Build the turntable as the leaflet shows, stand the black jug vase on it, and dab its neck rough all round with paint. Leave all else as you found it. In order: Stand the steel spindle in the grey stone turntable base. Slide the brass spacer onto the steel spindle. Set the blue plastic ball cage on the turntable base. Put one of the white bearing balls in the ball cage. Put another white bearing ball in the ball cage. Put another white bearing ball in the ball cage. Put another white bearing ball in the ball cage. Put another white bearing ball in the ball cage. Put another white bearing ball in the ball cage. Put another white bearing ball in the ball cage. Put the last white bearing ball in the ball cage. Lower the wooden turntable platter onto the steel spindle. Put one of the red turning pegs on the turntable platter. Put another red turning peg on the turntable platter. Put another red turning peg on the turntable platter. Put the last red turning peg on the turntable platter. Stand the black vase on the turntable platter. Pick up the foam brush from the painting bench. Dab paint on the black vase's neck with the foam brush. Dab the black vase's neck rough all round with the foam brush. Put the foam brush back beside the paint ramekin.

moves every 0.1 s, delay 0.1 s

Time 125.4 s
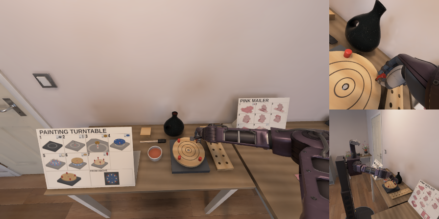C538 R546639350500600503504497600008t513529604i520548605m506551605r492535548l482534544e593565287

hold
R499500500499500499500
R499500500498500499500
R499502499498500499500
R499504499
R499506499
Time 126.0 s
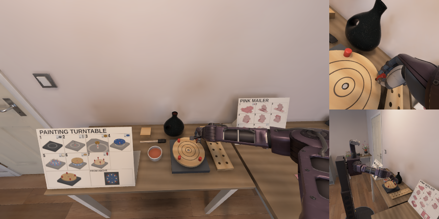C538 R546639350501600501504499600008t513529604i520548605m506551605r492535548l482534544e592565288

R499506499
R499506499
R499505499
R499505499
R499504499t502513496i499494498m499492497r499501499l500501499
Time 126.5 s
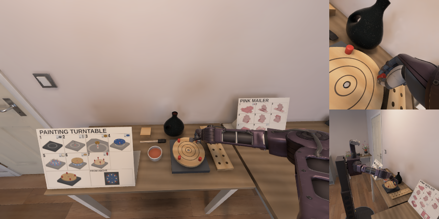C538 R546643350501600501504499600008t513529604i520548605m506551605r492535548l482534544e591567288

hold
R499499499
hold
hold
hold
